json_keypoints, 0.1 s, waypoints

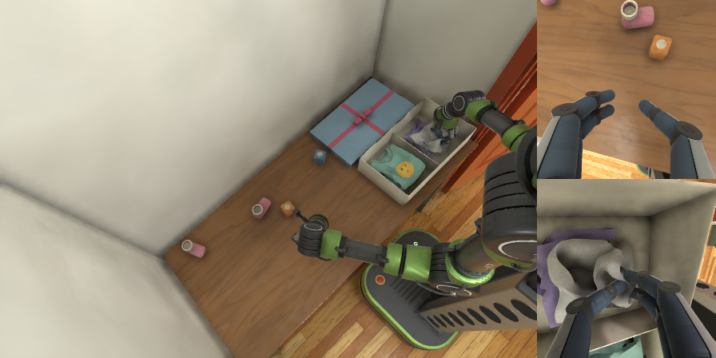R 347 -331 62, -27 -1 -96, -96 -5 27, 0, tips 0 -8 144, 12 4 146, -12 3 145. L 428 351 153, 34 17 -93, 11 -98 -14, 32, tips 0 25 146, 12 -24 147, -12 -24 146. Base. Camera 155 529 1257, 42 -18 -89, -65 -75 -15
{"right": {"points": [379.6, -330.0, 177.9, 356.8, -330.7, 59.7, 337.6, -331.7, 65.1], "thumb": [0.0, -7.5, 144.2], "index": [11.5, 4.4, 146.1], "middle": [-11.5, 3.0, 145.5]}, "left": {"points": [387.7, 330.3, 264.4, 431.1, 325.3, 149.7, 425.4, 376.6, 157.1], "thumb": [0.0, 25.5, 145.8], "index": [11.5, -23.9, 146.6], "middle": [-11.5, -23.7, 146.4]}, "base": [0.0, 0.0, 0.000]}

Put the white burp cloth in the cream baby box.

{"right": {"points": [383.5, -330.7, 182.8, 356.8, -330.7, 65.4, 337.8, -331.6, 71.4], "thumb": [0.0, 13.8, 132.5], "index": [11.5, -12.5, 137.1], "middle": [-11.5, -12.5, 137.5]}, "left": {"points": [387.8, 332.3, 264.8, 430.7, 326.2, 149.8, 425.0, 378.0, 156.9], "thumb": [0.0, 26.2, 145.4], "index": [11.5, -24.3, 146.6], "middle": [-11.5, -23.8, 146.5]}, "base": [0.1, 0.0, 0.000]}
